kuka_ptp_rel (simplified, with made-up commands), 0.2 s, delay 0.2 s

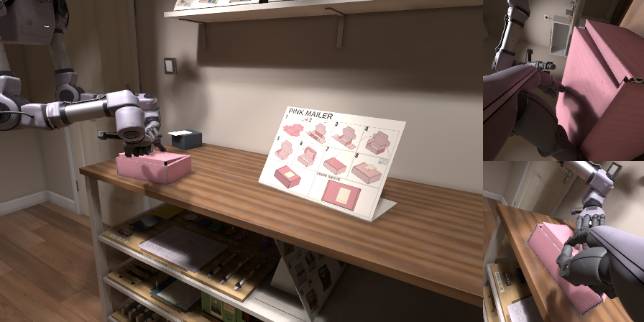R joints 3 9 97 62 -98 -79, 381 -160 893, -8 27 -96, 1 96 27, 0, tips 33 78 95, 27 115 119, 5 40 64, -11 38 59, -27 36 55. L joints 3 -6 88 62 -83 -132, 438 16 882, 50 -53 -68, 47 83 -30, 96, tips 15 12 123, 26 -105 124, 5 -106 125, -11 -40 66, -27 -37 60. Torso joints 673. Base. Camera 591 -1227 1217, 13 95 -29, 99 -13 2

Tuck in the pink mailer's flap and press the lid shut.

L: PTP_REL {A1 -0.50, A2 -1.35, A3 0.81, A4 -3.65, A5 0.11, A6 -1.08}
